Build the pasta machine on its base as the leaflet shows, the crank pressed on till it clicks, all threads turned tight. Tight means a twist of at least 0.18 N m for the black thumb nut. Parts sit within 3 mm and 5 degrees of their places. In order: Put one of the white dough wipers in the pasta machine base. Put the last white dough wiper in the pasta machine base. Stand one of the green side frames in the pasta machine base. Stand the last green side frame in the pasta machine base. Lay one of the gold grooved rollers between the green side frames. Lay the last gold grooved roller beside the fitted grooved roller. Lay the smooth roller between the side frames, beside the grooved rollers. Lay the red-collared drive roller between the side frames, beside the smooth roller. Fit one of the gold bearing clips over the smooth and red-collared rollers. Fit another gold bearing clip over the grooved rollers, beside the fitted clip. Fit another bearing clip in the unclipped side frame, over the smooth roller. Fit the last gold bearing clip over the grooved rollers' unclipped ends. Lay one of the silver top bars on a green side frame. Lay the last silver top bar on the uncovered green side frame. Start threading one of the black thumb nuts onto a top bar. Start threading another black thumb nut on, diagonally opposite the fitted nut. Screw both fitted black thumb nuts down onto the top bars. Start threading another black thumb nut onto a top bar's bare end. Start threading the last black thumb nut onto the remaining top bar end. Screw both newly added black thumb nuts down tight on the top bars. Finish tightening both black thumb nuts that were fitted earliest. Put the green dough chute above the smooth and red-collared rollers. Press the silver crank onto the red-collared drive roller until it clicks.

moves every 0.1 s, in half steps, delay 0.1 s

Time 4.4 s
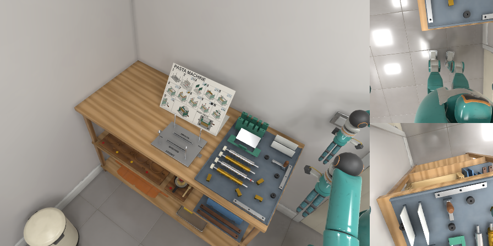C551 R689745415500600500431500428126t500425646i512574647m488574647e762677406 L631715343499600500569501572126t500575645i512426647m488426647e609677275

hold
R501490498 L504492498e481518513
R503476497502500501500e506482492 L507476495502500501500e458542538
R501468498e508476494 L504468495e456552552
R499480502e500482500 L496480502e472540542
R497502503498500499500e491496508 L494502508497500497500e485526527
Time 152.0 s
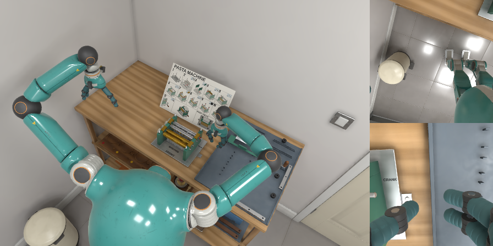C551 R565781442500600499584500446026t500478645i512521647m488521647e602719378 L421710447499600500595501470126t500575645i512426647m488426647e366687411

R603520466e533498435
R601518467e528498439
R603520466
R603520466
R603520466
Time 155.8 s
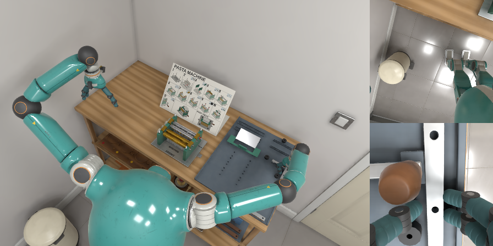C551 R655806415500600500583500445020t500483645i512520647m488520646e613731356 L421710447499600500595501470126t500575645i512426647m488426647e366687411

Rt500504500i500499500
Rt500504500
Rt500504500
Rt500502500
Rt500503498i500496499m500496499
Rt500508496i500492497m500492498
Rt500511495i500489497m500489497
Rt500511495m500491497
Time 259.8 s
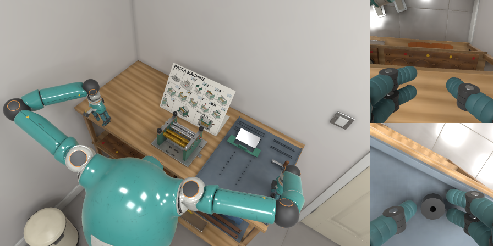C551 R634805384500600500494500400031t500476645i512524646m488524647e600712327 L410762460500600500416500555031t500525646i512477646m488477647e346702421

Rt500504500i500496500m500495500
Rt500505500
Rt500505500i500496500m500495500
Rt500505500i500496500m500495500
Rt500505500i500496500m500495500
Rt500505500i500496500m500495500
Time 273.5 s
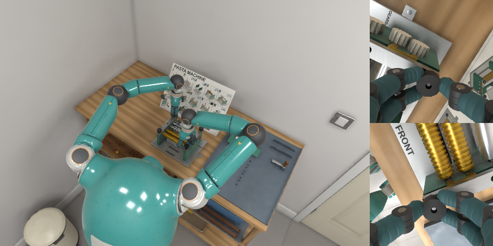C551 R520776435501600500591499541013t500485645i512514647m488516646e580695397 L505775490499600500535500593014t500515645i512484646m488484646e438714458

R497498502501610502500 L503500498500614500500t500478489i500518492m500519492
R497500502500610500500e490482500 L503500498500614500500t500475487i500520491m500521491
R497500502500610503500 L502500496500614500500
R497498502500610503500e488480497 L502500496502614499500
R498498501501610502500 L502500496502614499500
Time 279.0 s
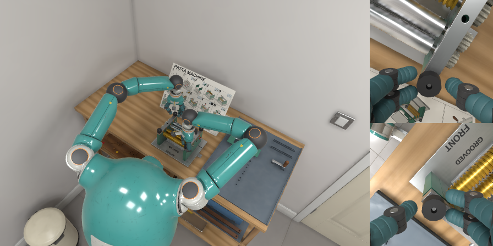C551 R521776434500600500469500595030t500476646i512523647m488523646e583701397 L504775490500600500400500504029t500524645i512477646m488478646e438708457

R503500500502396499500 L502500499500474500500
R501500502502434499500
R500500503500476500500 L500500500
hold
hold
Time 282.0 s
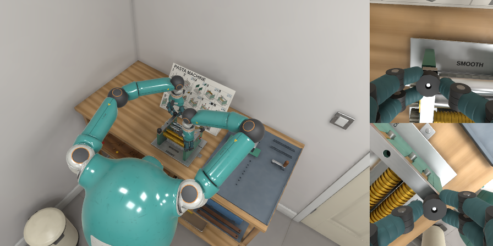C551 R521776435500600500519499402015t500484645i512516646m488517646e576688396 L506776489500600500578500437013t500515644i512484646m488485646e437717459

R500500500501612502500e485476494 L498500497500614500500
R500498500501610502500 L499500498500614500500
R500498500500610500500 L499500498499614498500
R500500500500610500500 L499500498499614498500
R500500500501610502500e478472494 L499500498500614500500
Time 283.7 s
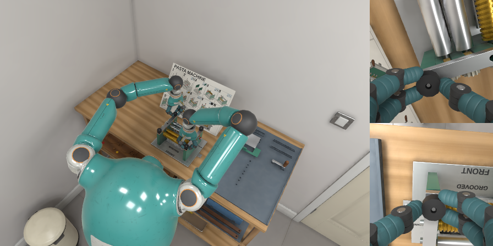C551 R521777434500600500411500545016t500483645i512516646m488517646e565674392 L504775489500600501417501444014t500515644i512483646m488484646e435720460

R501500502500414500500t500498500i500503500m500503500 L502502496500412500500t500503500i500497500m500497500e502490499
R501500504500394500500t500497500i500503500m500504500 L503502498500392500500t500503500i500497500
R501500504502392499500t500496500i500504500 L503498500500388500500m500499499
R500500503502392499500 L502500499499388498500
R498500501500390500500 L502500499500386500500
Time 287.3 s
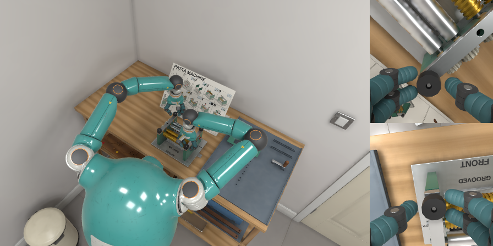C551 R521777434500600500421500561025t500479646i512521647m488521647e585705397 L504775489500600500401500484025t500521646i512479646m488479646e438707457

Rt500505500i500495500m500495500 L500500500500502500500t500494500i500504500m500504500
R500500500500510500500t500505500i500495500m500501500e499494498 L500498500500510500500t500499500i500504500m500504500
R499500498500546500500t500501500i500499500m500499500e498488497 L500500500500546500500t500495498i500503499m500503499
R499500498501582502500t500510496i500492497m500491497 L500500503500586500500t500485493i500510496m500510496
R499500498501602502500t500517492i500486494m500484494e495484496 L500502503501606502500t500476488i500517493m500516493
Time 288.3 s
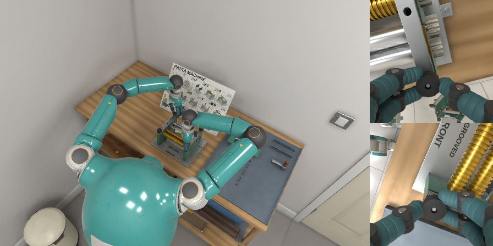C551 R521777434500600500530500595014t500485645i512515646m488517646e583699397 L505776490500600500456500590014t500514645i512483646m488484646e437712458

R498498501501610502500t500519492m500484494 L503500498501614502500
R498498501500610500500t500519491i500485494 L503500498500614500500
R498500501500610500500 L503500498500614500500
R498500501500610500500e490484500 L502500496500614500500
R498500501500610500500 L502500496500614500500
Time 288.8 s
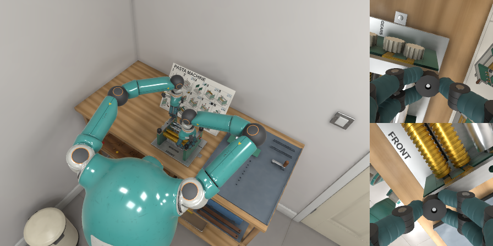C551 R520777435500600500597500525014t500485645i512515646m488517646e580695397 L506776490500600500555500583014t500514645i512483646m488484646e438715459

R498498501500610503500e488478497 L502500496500614500500
R500498503500610503500t500520491i500484494m500483494 L502500496502614499500
R500500503500612500500t500522489i500482492m500481492 L499500496502614499500
R500500503500610500500t500524487i500480491m500479491 L499500496500614500500e497500500
R501498502501610502500 L499500496500614500500
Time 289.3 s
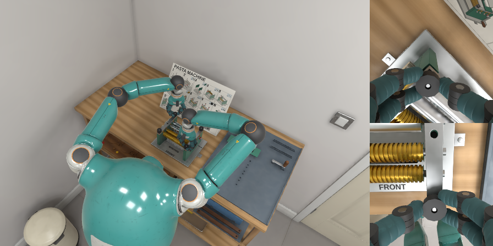C551 R520777435500600500579500439014t500485645i512515646m488517646e578692396 L506776490500600500600500505014t500514645i512483646m488484646e437717459

R500498500501610502500e488478494 L499500496500614500500
R500500500500610500500 L498500497500614500500
R500498500500610500500 L498500497500614500500
R500498500501610502500e486480495 L498500497500612500500
R500500500501610502500 L496500498500614500500
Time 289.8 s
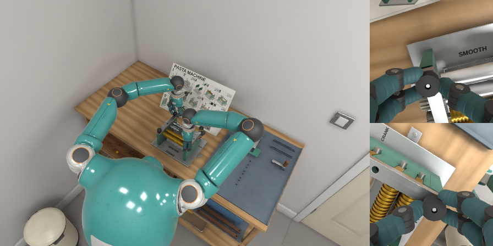C551 R521777435500600499491500400013t500485645i512515646m488516646e575687395 L506776489500600500554500416013t500514644i512483646m488484646e437718459

R500498500501610502500 L496500498500614500500
R500498500500610500500e482476493 L497500500500614500500
R499500498500610500500 L497500500500614500500
R499500498500610500500e475468494 L497500500500614500500
R499498498501608502500 L498500501500606500500
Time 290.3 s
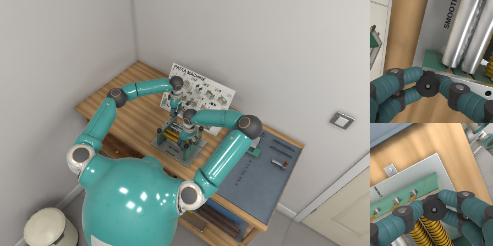C551 R522777435500600500410500456013t500485645i512515646m488516646e572681394 L505776489500600501454501411013t500514644i512483646m488484646e435720460

R499500498501610502500 L500500500500568500500
R499500498500602500500
R500498500500566500500
hold
hold
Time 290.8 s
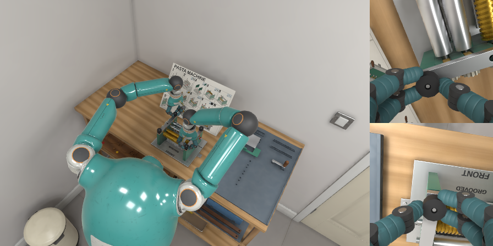C551 R522777434500600500409500542013t500485645i512515646m488516646e566674392 L504776489500600501417501445013t500514644i512483646m488484646e435720460

hold
R498500501t500513495i500490497m500489497 Lt500488495i500510497m500510497
R498500501500490500500t500500499i500499500m500499500 L502500499500490500500t500499500i500501500m500501500
R500500503500454500500t500499500i500501500m500501500 L502500499498452501500t500501500i500499500m500499500
R501500502500416500500t500498500i500503500m500503500 L503502498498412501500t500502500i500497500m500498500
R502500503502396499500t500498500i500504500m500504500 L503502498500392500500t500503499i500497499m500497499
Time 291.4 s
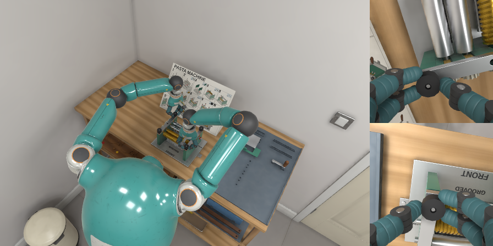C551 R521777434500600500404500529017t500482645i512516646m488517647e567675393 L504776489500600500426500433017t500516645i512482646m488482646e436720460

R501500504502390499500t500496500i500505500m500505500e520524507 L502500499500388500500t500503500i500496500m500497500
R500500503499390498500t500495500i500505500m500505500 L500498500499388498500t500502500
R498500501499390498500m500502500 L503498500500386500500t500501500i500501500m500499500
R498500501500390500500t500498500i500501500 L504500502500386500500t500502500i500501500m500500499
R498500501502390499500e514520505 L504500502500386500500t500503500m500500499
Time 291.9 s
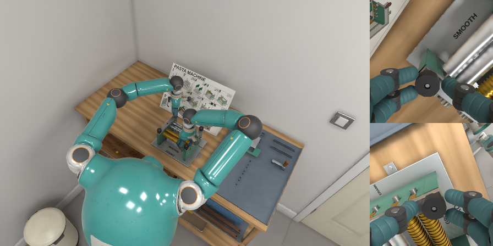C551 R521777435500600500423500436029t500477645i512523647m488523647e573682394 L505776489500600500517500402024t500520645i512478646m488479646e436719460

R498500501502392499500 L501500502500386500500i500499500m500500501e502488499
R496500501500390500500 L501500502500386500500m500500501
R496500501500390500500e511518504 L501500504500386500500
R497500500502392499500 L501500502500388500500i500499501
R496500498502390499500 L500498503500386500500m500499500
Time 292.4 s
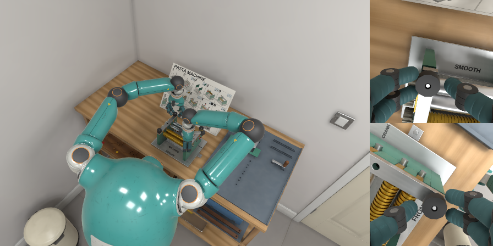C551 R521777436500600500523500403029t500477645i512523647m488523647e577689396 L506776489500600500597500476027t500522645i512478646m488478647e438716459

R498502497499390498500 L500502503500386500500t500501501
R499500498499390498500e506516505 L498500504500386500500
R499500498500390500500 L500500503500388500500
R499500496500392500500 L497498502500388500500
R499500496500390500500e508514501 L498500501500386500500
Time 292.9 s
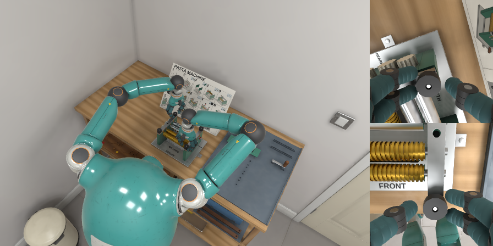C551 R520777435500600500591500458029t500477645i512523647m488523647e579693397 L506776490500600500577500564029t500523646i512478647m488477647e438715458

R500500497500390500500 L497500502500386500500
R500500497502390499500 L496500501499386498500
R502500499502390499500e507512500 L497498500499388498500
R503500498500390500500 L497500500500388500500
R503500498499390498500 L499500498500386500500
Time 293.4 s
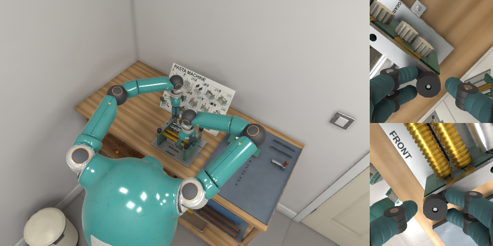C551 R520777434500600500577500563029t500477645i512523647m488523647e582698397 L505776490500600500473500596029t500523646i512478647m488477647e437712458

R503502498499392498500e507514502 L499500498500386500500e502482496
R502500499500390500500 L498500497500386500500
R502500499500390500500 L498500497500386500500
R503500500500392500500e504510499 L499498498499388498500
R504500502500390500500 L499500498499394498500
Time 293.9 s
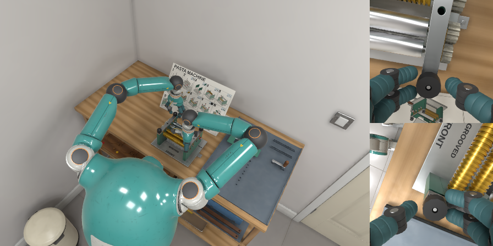C551 R521777434500600500488500599029t500477645i512523647m488523647e584702397 L504776490500600501403500525029t500523646i512478647m488477647e437708457

R504500502502390499500 L499500498500432500500
R503502500502398499500
R501500502500436500500
R500500500500474500500
hold
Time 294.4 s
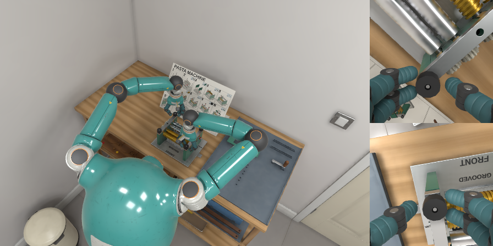C551 R522777434500600500421500561029t500477645i512523647m488523647e585705397 L504776489500600500401500485029t500523646i512478647m488477647e438707456

R500498500
Rt500504500i500496500m500496500 Lt500495500i500504500m500504500
R500498503500502500500t500505500i500495500m500495500 L501500502t500494500i500505500m500505500
Ri500495500m500495500e496492501 L501498502t500494500i500505500m500505500
R498500501500502500500t500505500i500495500m500495500 L503498500500502500500t500494500i500501500m500505500
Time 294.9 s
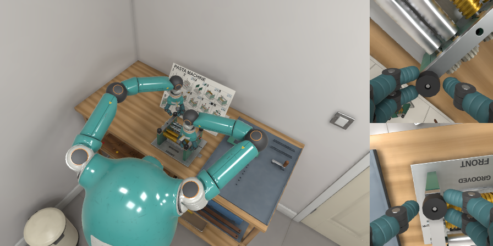C551 R522777434500600500421500561022t500480645i512519647m488519647e585704397 L504776490500600500401500486021t500519646i512480647m488481647e438707456

R500500500500510500500t500505500i500495500m500495500 L500498500500510500500t500494500m500505500
R499500498498546501500t500501500i500499500m500499500 L500500500500546500500t500499500m500505500
R499500498498584501500t500516493i500488495m500487495 L501500502500586500500t500484492i500514495m500512495
R499502498500606500500t500530483i500476489m500475488e493484500 L501502502500606500500t500470482i500525489m500523489
R497500500500610500500t500538474i500469483m500468482 L501500502500612500500t500469482i500524490m500523489
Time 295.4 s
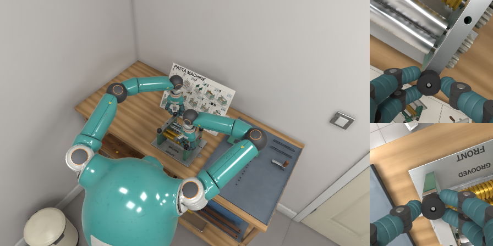C551 R521777434500600500444500583016t500483645i512516647m488517647e585704397 L504776490500600500402500518016t500516646i512482647m488484647e438708457

R497498500500612500500 L501498502500614500500t500469481i500524489m500523488
R497498500500614500500t500537475i500470484m500469483e492482499 L503498500501614502500t500466478i500527487m500527486
R496498501500614500500 L503498500501614502500t500464476i500528486m500528485
R497498502501612502500 L503498500500614500500i500529486m500529485
R497498502500612503500e492484499 L503498500500614500500t500464475m500529484
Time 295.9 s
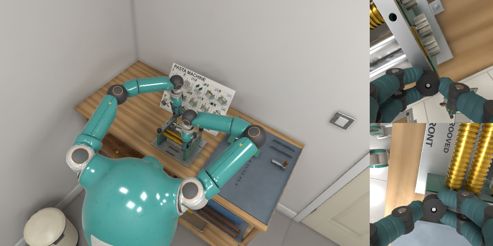C551 R521777434500600500552500586012t500485644i512514646m488515646e582699397 L505776491500600500476500597013t500514645i512484646m488485646e438713458

R497498502498612501500 L503498498500612500500t500463475i500530485m500530484
R497498502500612500500 L503498498501614502500t500463474m500530483
R498496504500612500500e489480498 L503498498502614499500t500462474m500531483
R498496504501612502500 L502498499502614499500
R498498504501612502500 L500498497502614499500
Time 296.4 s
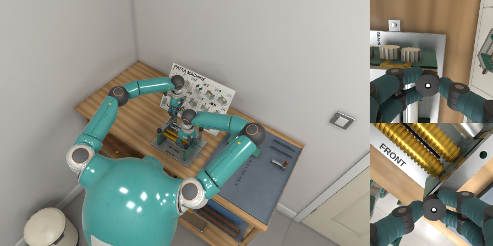C551 R520777435500600500599500510013t500485644i512514646m488515646e580695397 L506776490500600500564500577012t500514645i512483646m488485646e438715458

R498498504501612502500e490480497 L500498497500614500500
R501496504500612503500 L500498497500614500500
R501496504500612503500 L500498497502614499500
R501496504501614502500e488482497 L500498497502614499500
R500496503500614500500 L499498498500614500500
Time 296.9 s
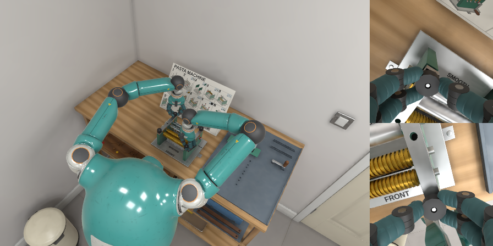C551 R521777435500600500551500414012t500485644i512515646m488515646e577690396 L506776489500600500596500473012t500514645i512483646m488485646e437718459

R500496503501612502500e488478494 L499498498500614500500
R501496502501612502500 L499498498500614500500
R501496502501610502500e484478495 L499498498500612500500
R501496502500612500500 L498498501499614498500
R501496502500614500500 L498498501499616498500
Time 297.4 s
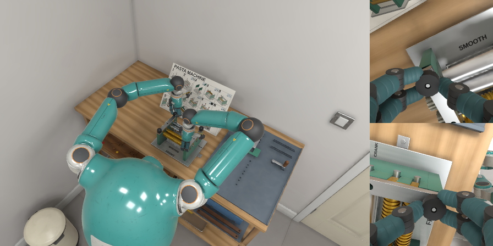C551 R521777435500600500453500412013t500485644i512514646m488515646e574684395 L505776489499600500526501403012t500514645i512483646m488485646e436719460

R500496500501612502500e481472492 L498498501500614500500
R500496500501604502500 L500498500500606500500
R500496500500566500500 L500498500500568500500
R500496503502526499500 L502498499499528498500
R500496503
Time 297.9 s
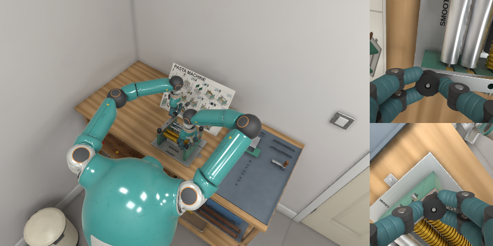C551 R522777435500600499404500472012t500485644i512514646m488515646e571680394 L504776489500600500449500414012t500514645i512483646m488485646e436720460

hold
R500496503500504500500 L503498500500502500500
R500496500500528500500
R500496500500554500500
R500496500500566500500
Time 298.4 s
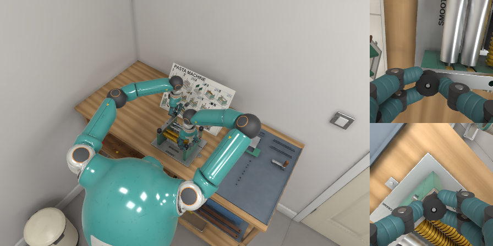C551 R522777435500600500402500482012t500485644i512514646m488515646e570679393 L504776489500600500448500415012t500514645i512483646m488486646e435720460

R500496500500564500500
R500496500500540500500
R498496501502516499500
hold
hold
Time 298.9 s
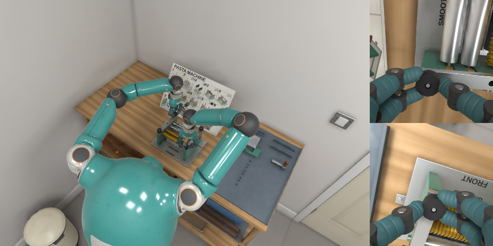C551 R522777434500600500403500523012t500485644i512514646m488515646e567676393 L504776489500600500448500415012t500514645i512483646m488486646e435720460

R501496502500502500500t500529484i500477489m500476489 L502498499500504500500t500470482i500524489m500524488
Rt500511496i500492497m500491497 Lt500489496i500509498m500509497
Rt500499500i500501500m500501500 Lt500501500i500499500m500499500
R501494502500494500500t500498500i500502500m500502500 L503496498500494500500t500502500i500498500m500498500
R501476504500456500500t500497500i500503500m500502500 L503478498500454500500t500503499i500498499m500497499
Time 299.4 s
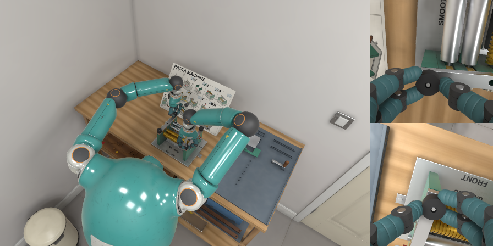C551 R522777434500600500403500523015t500484645i512515646m488516646e567676393 L504776489500600500447500415015t500516645i512482647m488485646e435720460

R505460506500414500500t500497499i500503499m500503499 L499460496500412500500t500503499i500497499m500496499
R519468508500392500500t500493500i500507500m500507500e532518486 L484464489500390500500t500509500i500493500m500493500e480468500
R531486514499390498500 L467486483497388500500i500495501e458476507
R536494521500390497500 L458496481499386498500
R536498521502390499500t500498501 L457498483500386500500
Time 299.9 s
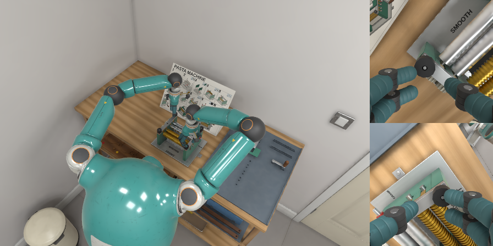C551 R525770437500600500412500453029t500476645i512523646m488523646e574680390 L502769487500600500518500402031t500524645i512476646m488477646e431715460

R537498519500390500500 L460496480498388501500
R537496519500390500500e525526494 L462496476498388501500
R532496523502388499500e517524500 L462498473500386500500
R528498527502388499500e516522501 L467498470499386498500
R526500531500390497500e510524510 L473500465497386500500
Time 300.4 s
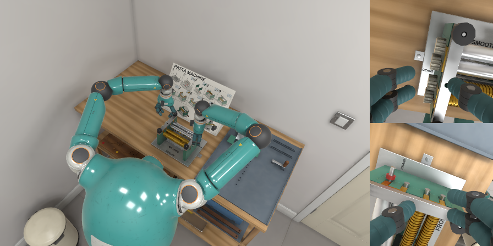C551 R535770443500600500494500400033t500474646i512525646m488524646e582688389 L491769481500600501594500466034t500526645i512475647m488475646e418710461

R521498534502390499500e507524512 L480498460498386501500
R517500535500388500500e502524519 L486500455498386501500
R512500539500388500500e497522522 L492498456500386500500
R505502539500388497500e494520525 L493502455500384500500
R502500539502390499500e492520526 L495502456498386501500e496468488
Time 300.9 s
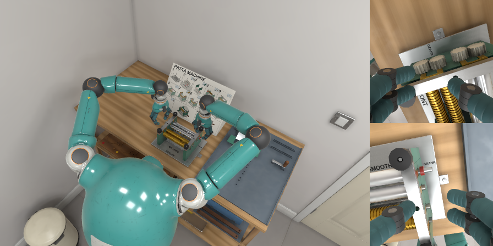C551 R540770453500600499587500451033t500474646i512525646m488524646e582696395 L485769469500600501570499572034t500526645i512475647m488475646e411703459

R500500540502390499500e492522526 L496506455497386500500e499468488
R502502539502390499500e490524527 L496510458499386498500
R502506539500388500500e489522526 L497524472500386500500
R504510535500390500500 L497534490498396501500
R503528520500390500500 L499528498498434501500
